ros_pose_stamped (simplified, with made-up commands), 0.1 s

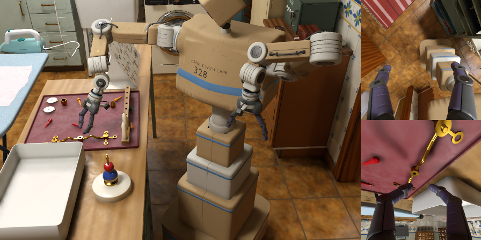R 433 -471 883, 46 -20 -86, 40 91 0, 33, tips 0 -25 146, 0 24 147. L 260 227 1041, 0 0 -100, 0 -100 0, 126, tips 0 75 146, 0 -74 147. Base. Camera 1328 645 1894, -68 -45 -58, -55 84 -1
right_pose: {position: {x: 0.4329, y: -0.4715, z: 0.8826}, orientation: {x: 0.200, y: 0.944, z: -0.053, w: 0.257}}
right_gripper: {position: 0.0330}
right_thumb: {thumb_x: 0.0000, thumb_y: -0.0253, thumb_z: 0.1462}
right_index: {index_x: 0.0000, index_y: 0.0243, index_z: 0.1469}
left_pose: {position: {x: 0.2604, y: 0.2272, z: 1.0406}, orientation: {x: 1.000, y: 0.000, z: -0.001, w: 0.001}}
left_gripper: {position: 0.1261}
left_thumb: {thumb_x: 0.0000, thumb_y: 0.0746, thumb_z: 0.1460}
left_index: {index_x: 0.0000, index_y: -0.0741, index_z: 0.1465}
base: {forward: 0.0000, left: 0.0000, turn_left: 0.000}

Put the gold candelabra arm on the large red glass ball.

right_pose: {position: {x: 0.4260, y: -0.4889, z: 0.8679}, orientation: {x: 0.220, y: 0.941, z: -0.062, w: 0.251}}
right_gripper: {position: 0.0336}
right_thumb: {thumb_x: 0.0000, thumb_y: -0.0258, thumb_z: 0.1463}
right_index: {index_x: 0.0000, index_y: 0.0247, index_z: 0.1470}
left_pose: {position: {x: 0.2603, y: 0.2269, z: 1.0408}, orientation: {x: 1.000, y: 0.000, z: 0.000, w: 0.001}}
base: {forward: 0.0000, left: 0.0001, turn_left: 0.000}
